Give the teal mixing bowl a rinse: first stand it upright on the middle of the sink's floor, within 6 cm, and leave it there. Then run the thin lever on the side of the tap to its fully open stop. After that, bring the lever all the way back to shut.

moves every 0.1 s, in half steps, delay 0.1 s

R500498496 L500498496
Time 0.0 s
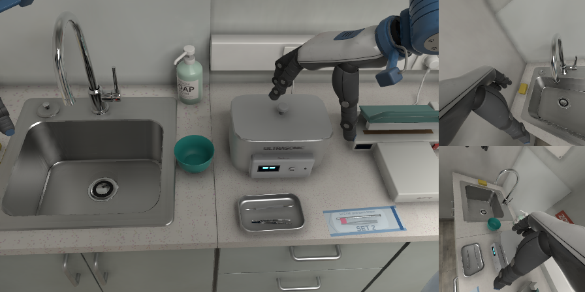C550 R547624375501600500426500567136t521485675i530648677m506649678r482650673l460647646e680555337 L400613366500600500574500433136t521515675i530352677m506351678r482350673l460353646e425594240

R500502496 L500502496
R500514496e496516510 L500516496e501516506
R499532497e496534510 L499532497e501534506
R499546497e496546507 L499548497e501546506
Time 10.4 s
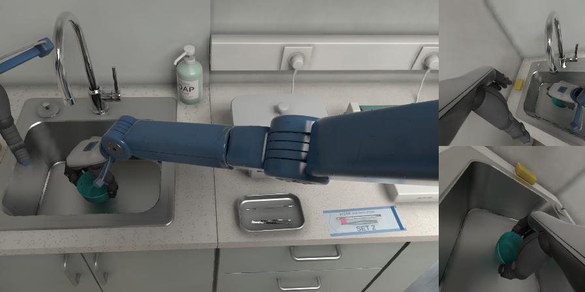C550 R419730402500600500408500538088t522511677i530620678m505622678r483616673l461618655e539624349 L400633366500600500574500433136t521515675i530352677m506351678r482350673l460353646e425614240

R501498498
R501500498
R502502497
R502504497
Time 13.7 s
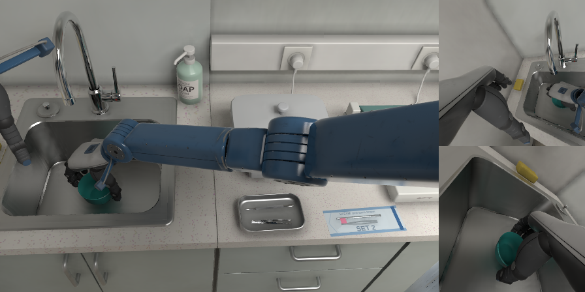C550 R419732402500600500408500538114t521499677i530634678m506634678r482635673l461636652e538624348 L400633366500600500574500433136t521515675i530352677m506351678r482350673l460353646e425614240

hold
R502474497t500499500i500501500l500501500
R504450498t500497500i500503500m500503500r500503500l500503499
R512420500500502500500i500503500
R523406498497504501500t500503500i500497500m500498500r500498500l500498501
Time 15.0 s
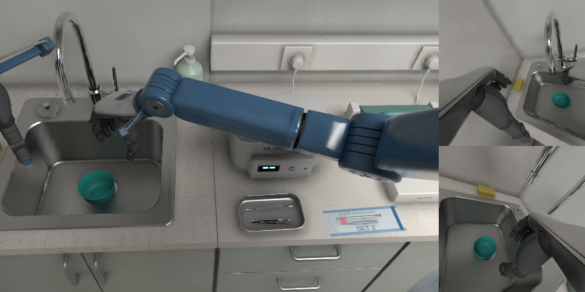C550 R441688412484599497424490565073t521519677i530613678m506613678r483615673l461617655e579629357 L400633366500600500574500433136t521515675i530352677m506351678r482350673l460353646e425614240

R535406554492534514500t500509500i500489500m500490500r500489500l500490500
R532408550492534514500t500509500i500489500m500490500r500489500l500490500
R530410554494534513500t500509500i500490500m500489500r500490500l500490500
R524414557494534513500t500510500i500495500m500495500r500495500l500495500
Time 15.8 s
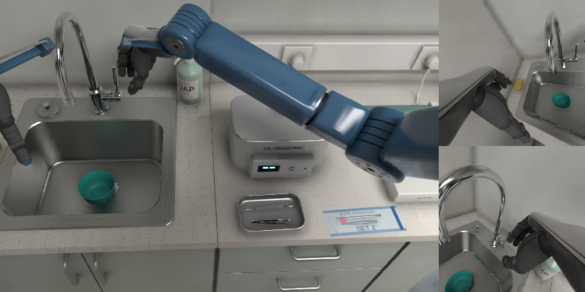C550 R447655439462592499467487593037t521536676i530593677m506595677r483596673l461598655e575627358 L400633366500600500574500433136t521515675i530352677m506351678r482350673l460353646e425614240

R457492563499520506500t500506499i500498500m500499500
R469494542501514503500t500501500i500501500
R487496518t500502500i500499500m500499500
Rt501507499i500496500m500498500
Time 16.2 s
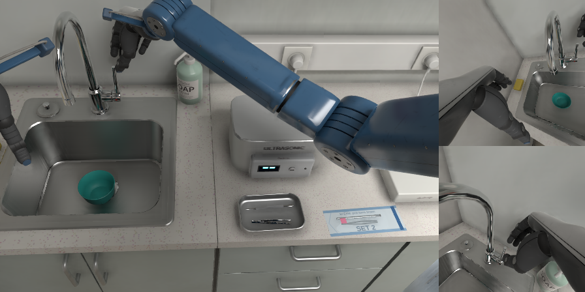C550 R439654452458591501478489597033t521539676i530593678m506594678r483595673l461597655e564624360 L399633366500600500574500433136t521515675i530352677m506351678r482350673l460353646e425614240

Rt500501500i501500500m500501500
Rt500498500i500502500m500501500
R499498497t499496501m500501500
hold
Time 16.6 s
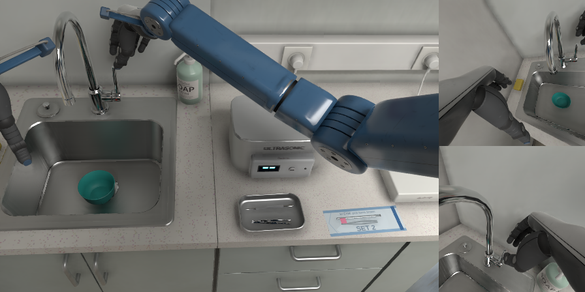C550 R439653451458591502479488597033t522540676i530593678m506595678r483595673l461597655e564624360 L400633366500600500574500433136t521515675i530352677m506351678r482350673l460353646e425614240

R498498499
R497500498
R498498499
R499498497
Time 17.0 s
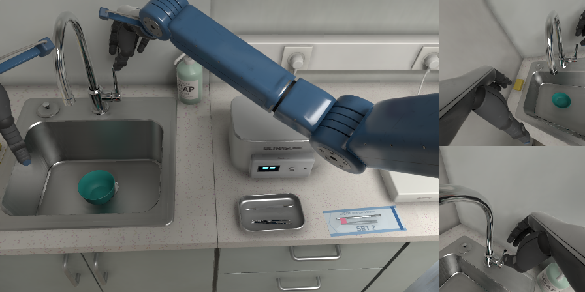C550 R438654452458591502479488597034t521539677i530594678m506594678r483595673l461597655e563624360 L400633366500600500574500433136t521515675i530352677m506351678r482350673l460353646e425614240

hold
hold
R498508499501500503500t500503500i500498500m500498500r500498500l500497500
R494520501t500505500i500496500m500496500r500495500l500495500e489496503
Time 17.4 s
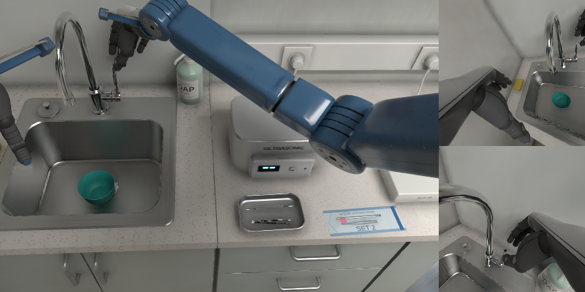C550 R438654452458591502479488597033t521540677i530594678m506594678r483595673l461597655e563624359 L400633366500600500574500433136t521515675i530352677m506351678r482350673l460353646e425614240

R489536503t500505500i500496500m500496500l500495500
R483538504t500504500i500495500m500496500r500495500l500495500
R484536499t500504500i500495500m500496500r500495500l500495500
R488522497t500504500i500495500m500496500r500495500l500495500
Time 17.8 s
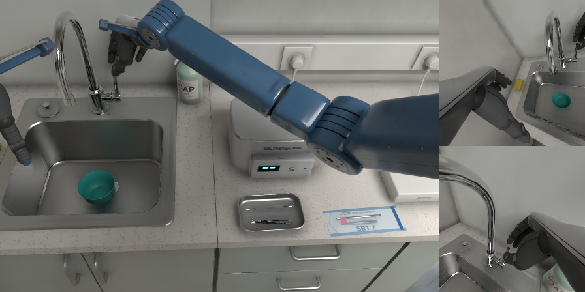C550 R435663453457591502478488597021t521545677i530588678m506589678r483588673l460590655e560624359 L400633366500600500574500433136t521515675i530352677m506351678r482350673l460353646e425614240

R494508494t500504500i500495500m500496500r500496500
Rt500501500i500499500m499500500r500497500
R502496497t500505499i500498500m500499500
Rt500501500m500499500l500498500
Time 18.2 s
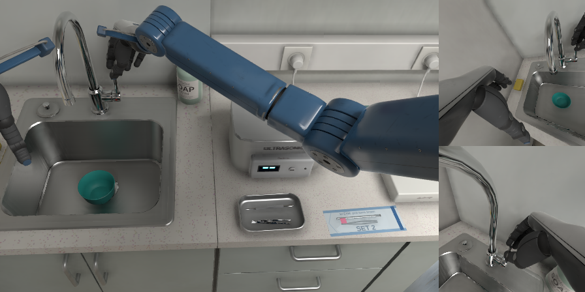C550 R434664453457590502479488597015t522549676i530584678m505586678r483584673l460587655e560625358 L400633366500600500574500433136t521515675i530352677m506351678r482350673l460353646e425614240

Rt500504500i500495500m500495500r500496500l500495500
Ri500495500r500495500l501495500
Rt500504500i500495500m500495500r500495500l501494500
Rt500499500i500495500m500495500r500495500l500495500
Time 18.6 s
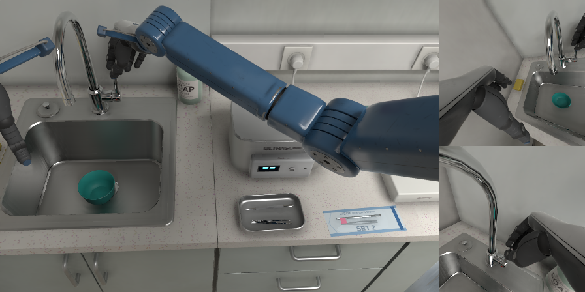C550 R434664453457590502479488597007t522552677i530579678m505581678r483579673l461581655e560625358 L400633366500600500574500433136t521515675i530352677m506351678r482350673l460353646e425614240

Rm500495500r500495500l500496500
Ri500500499m500495500
Rt500503499i500497499m501500500r500497500l500498500
Rt500508498i500495498m500500499r500497500l500497500
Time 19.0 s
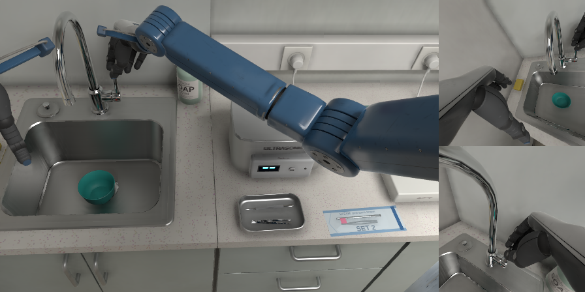C550 R434664453457590502479488597005t522551677i530578678m506576678r483574673l461577655e560625358 L400633366500600500574500433136t521515675i530352677m506351678r482350673l460353646e425614240

Rt500509497i500493498
Rt501508498
hold
Rt501509498i499494498m500499500
Rt501511497i499493498
Rt502512496i499492497m500498499
R502496497502500501500t502514496i499491497
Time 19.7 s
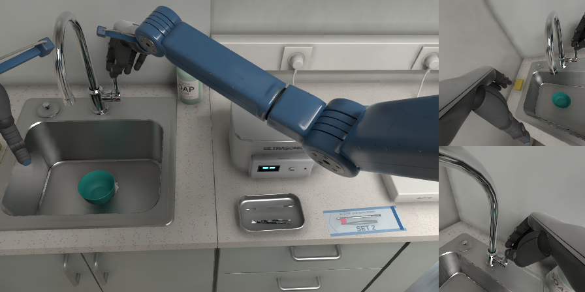C550 R434664453457590502479488597001t521553676i530576678m505576677r483572673l461574655e560625358 L400633366500600500574500433136t521515675i530352677m506351678r482350673l460353646e425614240

R502496489509500501500t502516495i499490496m501498499
R504496479518502502500
R505500465528502501500t502515495i498488496m501496499r500499500l500499500
R505504454534500502500m500494498
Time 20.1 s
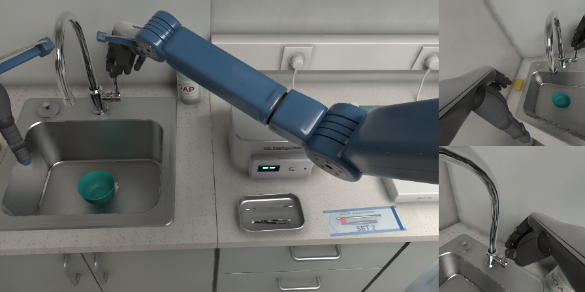C550 R434665451457590510480480596000t522557676i531577679m506577678r483572673l461574655e563629354 L400633366500600500574500433136t521515675i530352677m506351678r482350673l460353646e425614240

R505510447537500501500
R505516447538502503500
R504522451538502503500t501512496i499485494
R505526454537500501500e499540429
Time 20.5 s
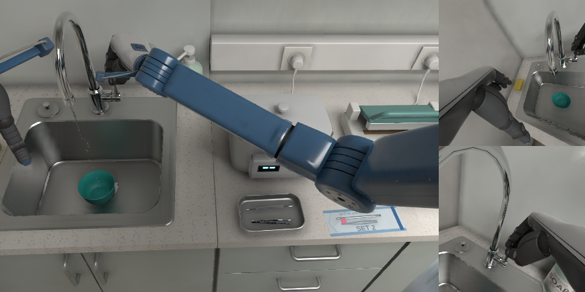C550 R435666443456583533480455587000t522557676i530578679m505578678r483571673l461573655e566639340 L400633366500600500574500433136t521515675i530352677m506351678r482350673l460353646e425614240

R506528459534500502500e495532436
R507528466529500502500e497524451
R505526473522502502500e497512470
R505522480513502501500i498487495m501493496e498506487
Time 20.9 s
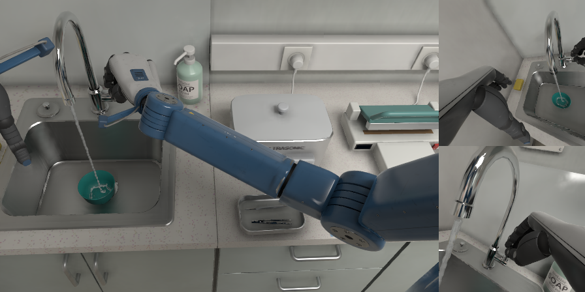C550 R435670437455573551480435574000t522557676i531577679m505578678r483571673l461573655e568644329 L400633366500600500574500433136t521515675i530352677m506351678r482350673l460353646e425614240

R505514489506500501500
hold
R506506499
hold
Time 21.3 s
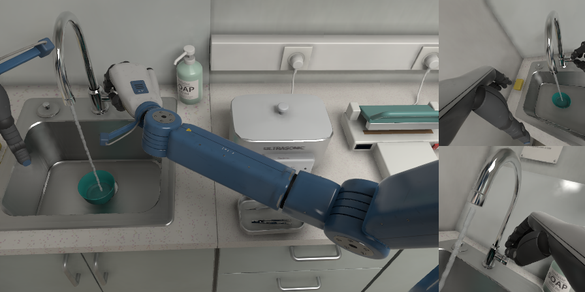C550 R435671436454570555481432570000t522557676i531576679m505578678r483571673l461573655e568645328 L400633366500600500574500433136t521515675i530352677m506351678r482350673l460353646e425614240

hold
R506510494503500499500
R505514491507500500500
R505516489507500500500t501511497m501491496
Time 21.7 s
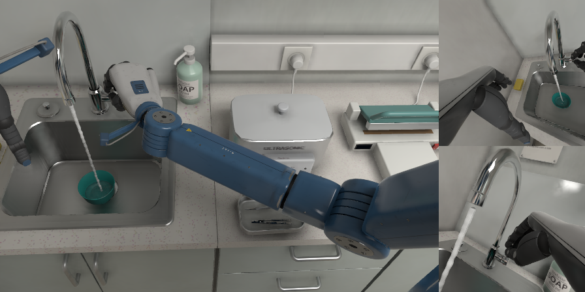C550 R435671436454568557481430569000t522557675i531577679m505579678r483571673l461573655e568645327 L400633366500600500574500433136t521515675i530352677m506351678r482350673l460353646e425614240

R505516489504500500500e500498504
R505516489503500499500e501496510
Rt500508497m501489495
R505514491
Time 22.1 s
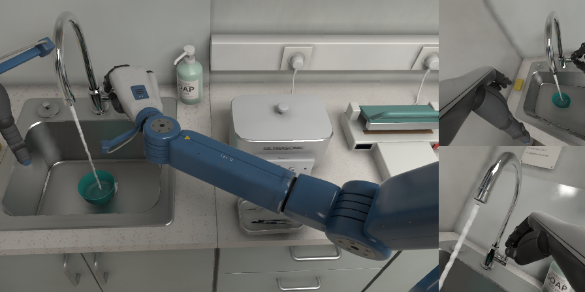C550 R435671435454566560481427565000t523559675i531579679m506580679r483571673l461573655e569645328 L400633366500600500574500433136t521515675i530352677m506351678r482350673l460353646e425614240

hold
Rt500507497
R504508498491500499500
R504500505482500498500
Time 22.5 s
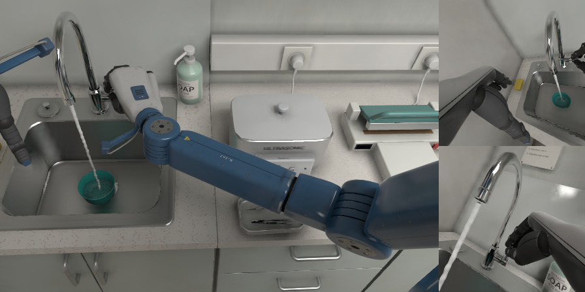C550 R435671435454566560481427566000t522559675i531579679m506580679r483571673l461573655e569645328 L400633366500600500574500433136t521515675i530352677m506351678r482350673l460353646e425614240

R505490515472500499500i498484494e490488524
R503482525468498499500i498486495e490478543
R504476535463498499500t501512497e492468563
R505472541462500497500t501516496i499492497m500493497e490458576
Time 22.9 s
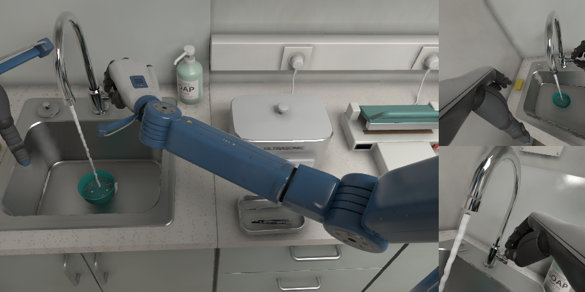C550 R434669438455576547480441578000t522553676i530572677m506576677r483571673l461573655e568641335 L399633365500600500574500433136t521515675i530352677m506351678r482350673l460353646e425614240

R504474543462500497500 L503498499
R504478543462498497500
R506480544463498499500
R505484545464498497500
